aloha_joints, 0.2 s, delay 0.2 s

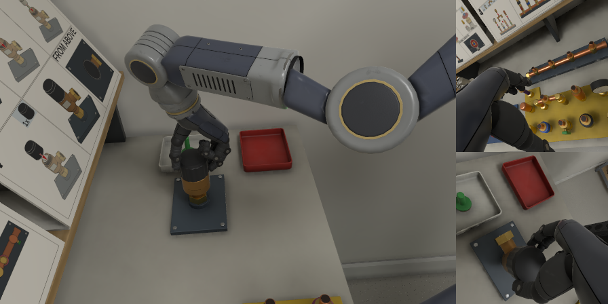R joints 18 58 46 41 -52 -99 123, 482 -521 118, 33 6 -94, -93 -15 -33, 52, tips 20 13 124, 23 81 125, 5 79 125, -10 40 60, -21 40 54. L joints -71 35 31 104 -40 -98 21, 425 -51 263, 0 0 -100, -100 0 0, 96, tips 15 12 123, 21 -106 124, 4 -106 125, -13 -107 122, -28 -104 102. Torso joints 672. Base. Camera 582 3 591, -23 -73 -65, -94 35 -6
[-1.239, 0.604, 0.537, 1.815, -0.703, -1.718, 0.369, 1.00, 0.015, 0.012, 0.123, 0.021, -0.106, 0.124, 0.004, -0.106, 0.125, -0.013, -0.107, 0.122, -0.028, -0.104, 0.102, 0.321, 1.008, 0.802, 0.723, -0.904, -1.735, 2.148, 0.55, 0.020, 0.013, 0.124, 0.023, 0.081, 0.125, 0.005, 0.079, 0.125, -0.010, 0.040, 0.060, -0.021, 0.040, 0.054, 0.672, 0.000, 0.000, 0.000]

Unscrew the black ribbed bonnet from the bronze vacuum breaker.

[-1.239, 0.604, 0.538, 1.812, -0.702, -1.716, 0.369, 1.00, 0.015, 0.012, 0.123, 0.021, -0.106, 0.124, 0.004, -0.106, 0.125, -0.013, -0.107, 0.122, -0.028, -0.104, 0.102, 0.281, 0.862, 0.694, 0.956, -0.788, -1.570, 1.229, 0.39, 0.015, 0.045, 0.117, 0.023, 0.064, 0.122, 0.005, 0.064, 0.121, -0.010, 0.041, 0.058, -0.021, 0.041, 0.052, 0.673, 0.000, 0.000, 0.000]
